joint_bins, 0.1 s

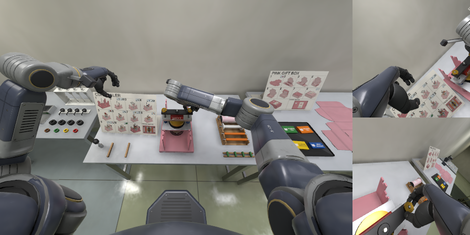R joints 7 75 -85 70 41 -107 121, 567 -78 993, 5 2 -100, 46 -89 1, 20, tips 15 29 124, 24 65 125, 6 63 124, -10 42 56, -22 42 51. L joints 66 70 -52 112 66 -82 16, 503 271 1193, 25 -7 -97, -93 25 -26, 42, tips 16 -18 124, 24 -75 125, 6 -76 125, -10 -40 66, -21 -39 60. Torso joints 656. Base. Head 0 52. Camera 109 2 1510, 61 0 -79, 0 -100 0

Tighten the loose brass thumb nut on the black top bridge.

129 128 128 129 128 129 125 55 128 124 129 128 130 128 128 130 128 128 128 128 128 128 128 128 128 128 128 128 128 128 113 128 128 128 128 128 128 128 128 128 128 128 128 128 128 128 128 128 128 128 128 128
